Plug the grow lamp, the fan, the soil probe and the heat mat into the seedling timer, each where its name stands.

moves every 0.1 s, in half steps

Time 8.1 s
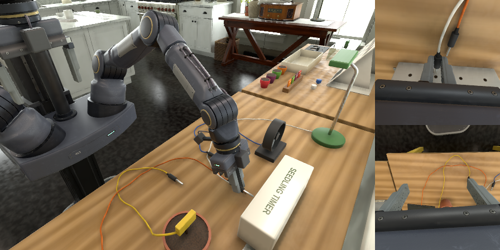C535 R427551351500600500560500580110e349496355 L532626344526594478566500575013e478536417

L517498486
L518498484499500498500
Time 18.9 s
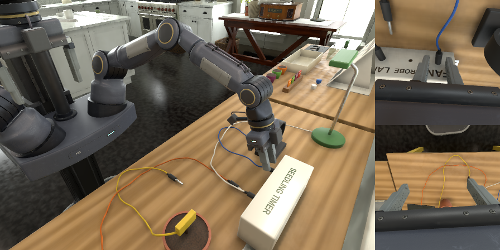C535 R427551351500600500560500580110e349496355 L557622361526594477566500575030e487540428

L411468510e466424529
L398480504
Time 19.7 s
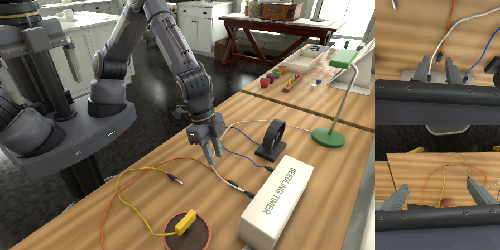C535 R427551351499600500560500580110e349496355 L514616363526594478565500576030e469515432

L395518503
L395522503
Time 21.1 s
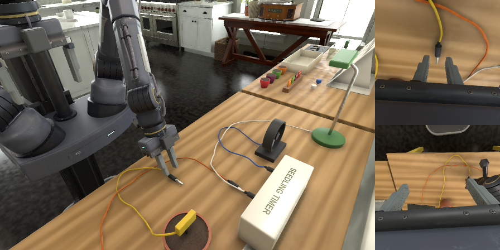C535 R427551351500600500560500580110e349496355 L484627363526594478565500576030e452510422

L502534499
L500530500
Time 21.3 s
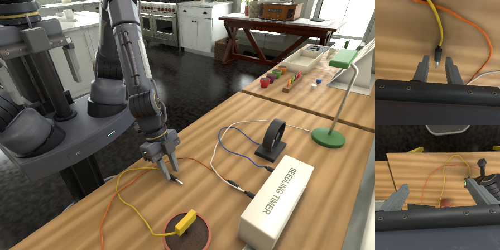C535 R427551351500600500560500580110e349496355 L484630363526594478564500577030e452512419

L498524501
L499514503
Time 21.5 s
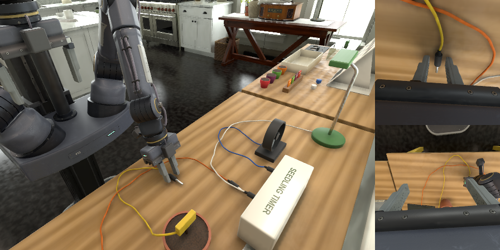C535 R427551351500600500560500580110e349496355 L484633362526594478564500577030e452513416

hold
hold
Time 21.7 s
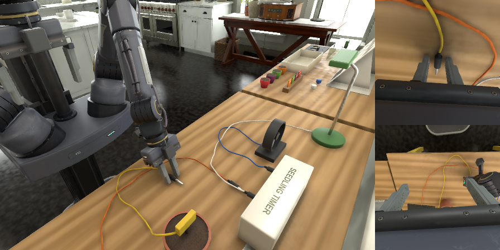C535 R427551351500600500560500580110e349496355 L484634362526594478564500577030e452514416

L499498503500500500471
hold
hold
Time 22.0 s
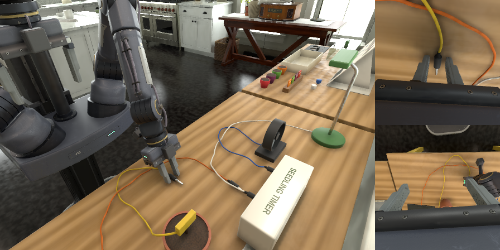C535 R427551351500600500560500580110e349496355 L484634363526594478564500577027e452513416

hold
hold
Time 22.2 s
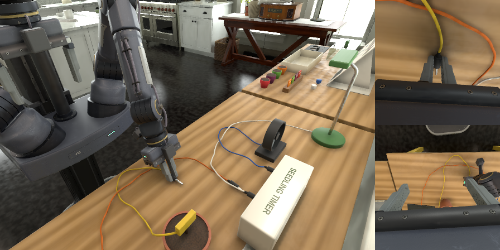C535 R427551351500600500560500580110e349496355 L484634363526594478564500577013e452513416

hold
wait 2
L504482500
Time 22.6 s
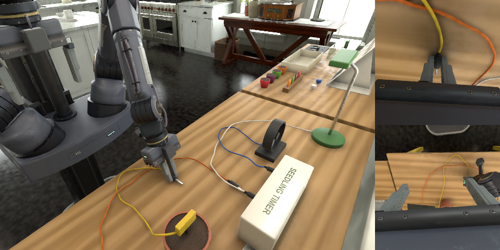C535 R427551351500600500560500580110e349496355 L484634363526594478564500577013e452513416

L513462499
L531442499
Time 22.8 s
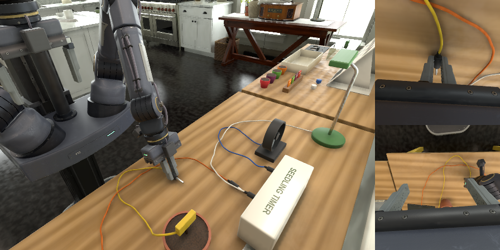C535 R427551351500600500560500580110e349496355 L485632362526594478564500577013e453512419

L549436502
L574448507
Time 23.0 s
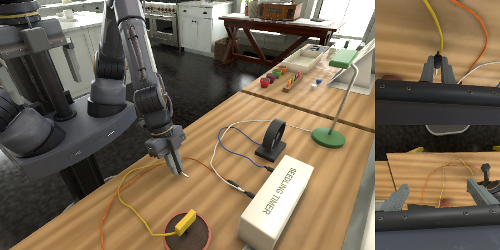C535 R427551351500600500560500580110e349496355 L490624362526594478564500576013e456510424

L593466511
L605482511
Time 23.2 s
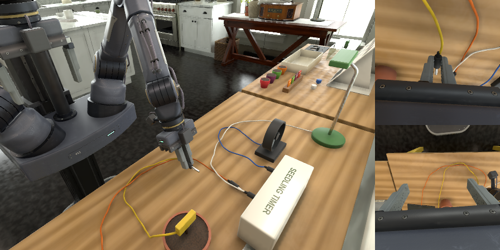C535 R427551351500600500560500580110e349496355 L499620363526594478564500576013e461511429

L608492504499502498500
L606498494
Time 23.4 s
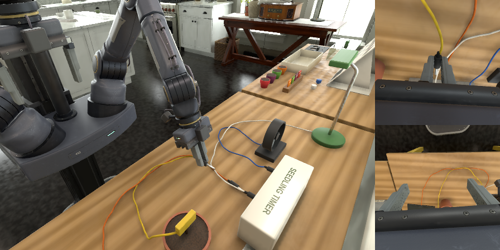C535 R427551351500600500560500580110e349496355 L511619364526594478565500576013e467514431

L605500485
L596502476
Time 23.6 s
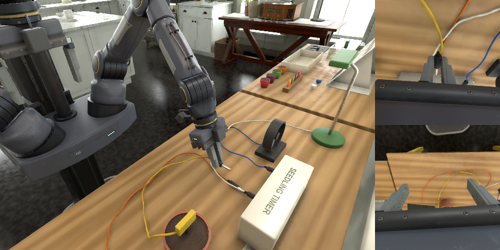C535 R427551351500600500560500580110e349496355 L522620362526594478565500576013e473520431

L585506474
L570514476
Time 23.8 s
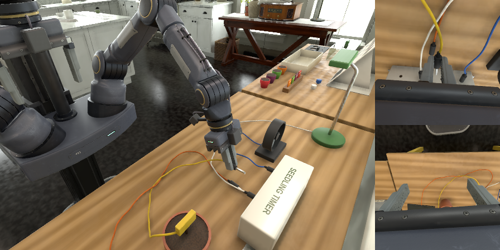C535 R427551351500600500560500580110e349496355 L531620359526594478565500576013e478526429

L553520483
L542524487
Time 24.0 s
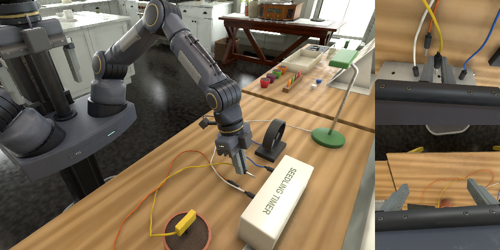C535 R427551351500600500560500580110e349496355 L536622358525594478565500576013e481531427

L532520491
L517512496
